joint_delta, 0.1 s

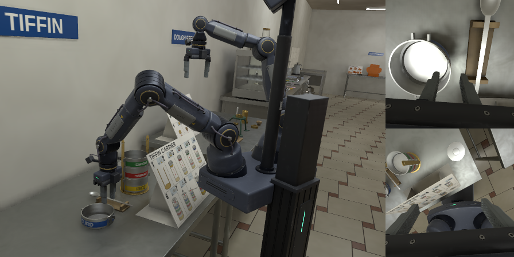R joints -47 33 8 57 -16 106 52, 371 68 538, 0 0 -100, 0 -100 0, 110. L joints 77 40 32 99 -53 41 -171, 309 537 74, 0 0 -100, 37 -93 0, 36. Torso joints 572. Base. Camera -731 1037 684, 72 -64 -26, -64 -76 7

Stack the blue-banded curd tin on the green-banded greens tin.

L494521483498480478513500 B500500500
